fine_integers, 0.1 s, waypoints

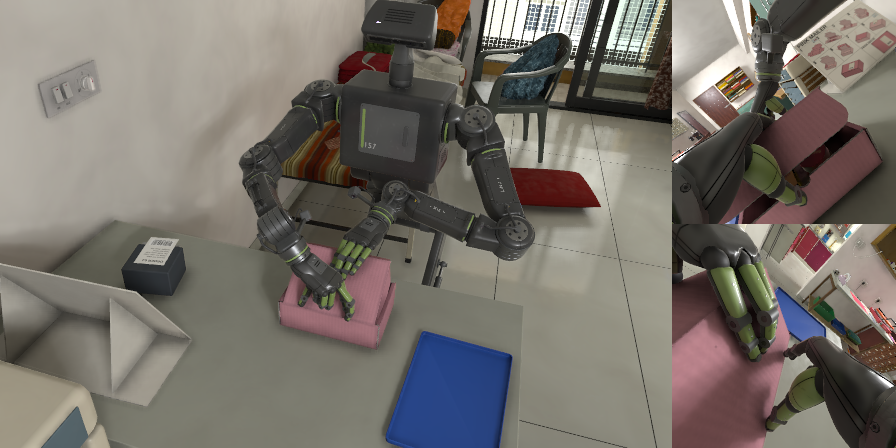R 576 32 871, 2 4 -100, 1 100 4, 95, tips 8 -10 123, 20 99 126, 6 102 126, -10 41 61, -21 40 55. L 455 28 889, 45 -14 -88, -87 15 -47, 96, tips 15 10 123, 21 -109 123, 4 -108 125, -12 -105 122, -28 -103 103. Base. Camera 1437 395 1703, -78 -31 -55, -39 92 3
57555,3191,87097,97,31171,603,9540,845,-960,12276,2013,9949,12613,613,10212,12554,-971,4107,6103,-2148,4007,5502,45530,2845,88878,-17998,21633,-5960,9600,1451,1029,12293,2088,-10880,12301,384,-10800,12500,-1243,-10515,12163,-2780,-10327,10283,0,0,0

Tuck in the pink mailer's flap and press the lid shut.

57370,3113,85697,48,31347,477,9599,1508,-791,12411,2363,10215,12543,608,10239,12551,-1007,4091,6315,-2081,3967,5720,47684,2881,89678,-18855,22549,-4451,6398,1664,-1870,12560,2081,-9145,12736,384,-9829,12591,-1245,-9831,12225,-2789,-10043,10416,-12,-12,-1
